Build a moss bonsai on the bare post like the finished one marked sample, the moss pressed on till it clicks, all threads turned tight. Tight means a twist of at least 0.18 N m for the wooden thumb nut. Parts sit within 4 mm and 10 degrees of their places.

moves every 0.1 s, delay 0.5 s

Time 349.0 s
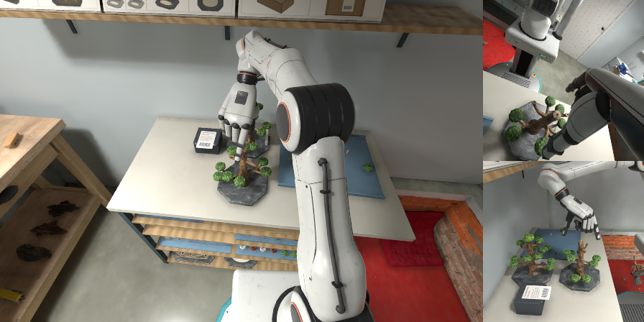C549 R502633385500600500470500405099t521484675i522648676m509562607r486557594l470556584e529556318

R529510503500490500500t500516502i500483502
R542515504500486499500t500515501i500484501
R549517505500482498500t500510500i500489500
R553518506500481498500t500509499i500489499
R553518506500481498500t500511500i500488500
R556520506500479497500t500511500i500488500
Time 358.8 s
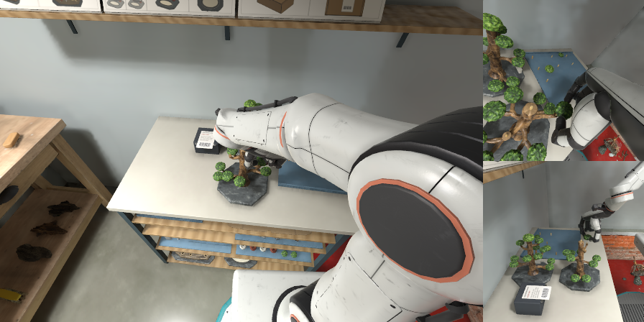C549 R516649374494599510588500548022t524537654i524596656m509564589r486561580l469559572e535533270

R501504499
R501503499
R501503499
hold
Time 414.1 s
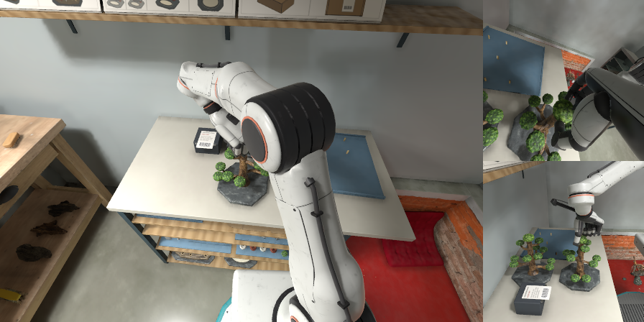C549 R501642384506599511586500448031t522530659i523602658m509562596r486557586l470557578e515549305

R501496498t500503498r500500499
hold
Rt500502499i500499499
hold
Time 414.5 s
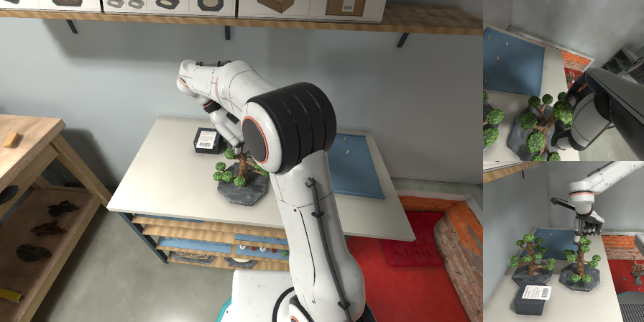C549 R501641384506599511586500449030t523531659i523601658m509563594r486559584l470558576e515549304

hold
R501497499t500501500
R501494499t500500499i500500501
R502489499t499499502i500501502
R503481498t498499502i499502503
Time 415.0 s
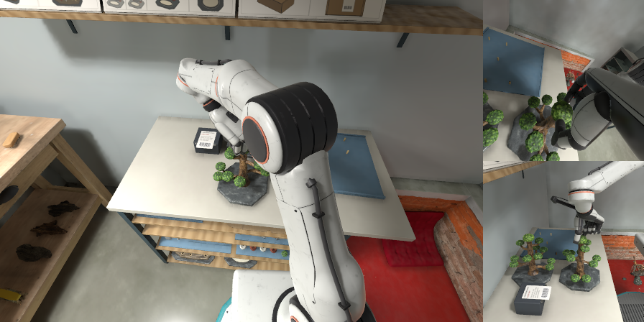C549 R501640384506599511586500448028t523532657i523599657m509563594r486559584l469558576e516548304

R508467496t498496507i499504506m500500502r500499502l500500501
R516460493t498493513i498510516m500499506r500498504l500499502
R530465488t500486516i499513516m500499508r500497505l500500504
R542477482t503488512i500510511m500499507r500498505l500500504
R551488479i500506503m500500505r500500503l500500504
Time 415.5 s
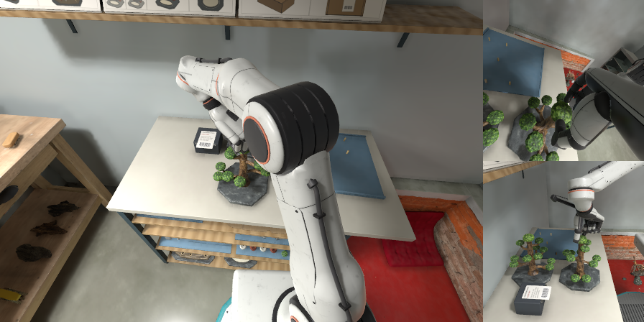C549 R501635384506599511586501448029t522531659i523600660m509563594r486559584l469558576e516547303

R554495478t502495502r500500503
R546499480t502498500i500501500r500500503l501500502
R535500485t501500499m500500501r500500503l501499501
R519500491t498501499r500501502l501499501
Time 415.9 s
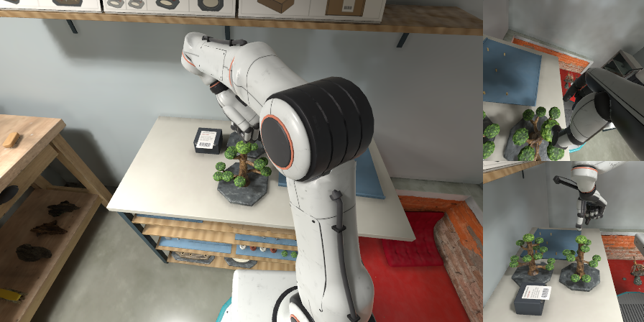C549 R513621380505599511586501449049t521518675i521615677m509562602r486556589l469557580e524541294

Rl500499501
R501501499l500499501
hold
hold
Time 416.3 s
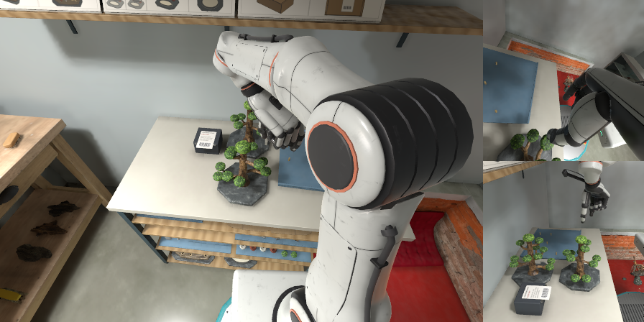C549 R532620372505599511586502449053t524515677i521617678m509562605r486556593l469557583e532536283

hold
hold
hold
hold
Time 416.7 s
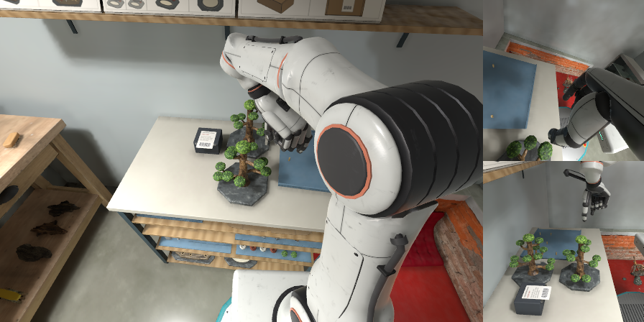C549 R533620372506599511586501449052t522516676i521617678m509562605r486557594l469555584e533535283

hold
hold
hold
hold
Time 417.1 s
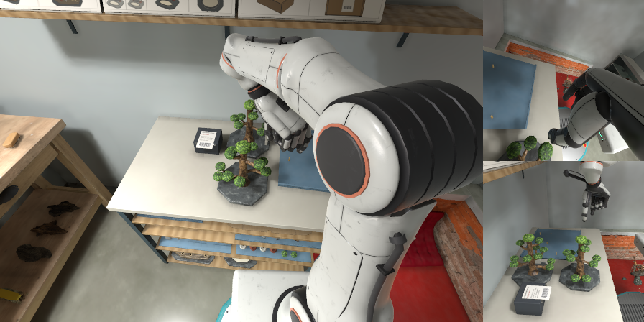C549 R533621372506599511586500448052t522516676i521617678m509562605r486557594l469555584e533535283

hold
hold
hold
hold
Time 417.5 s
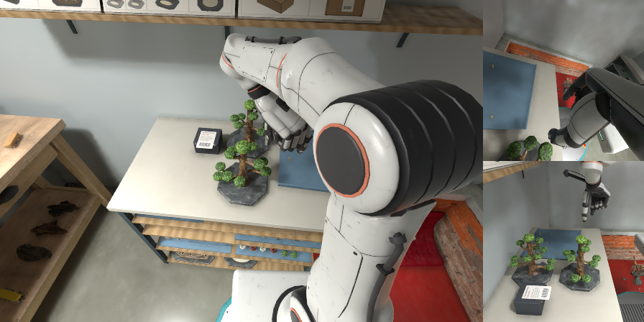C549 R533621372506599511586500448052t522516676i521617678m509562605r486557594l469555584e532536283

done
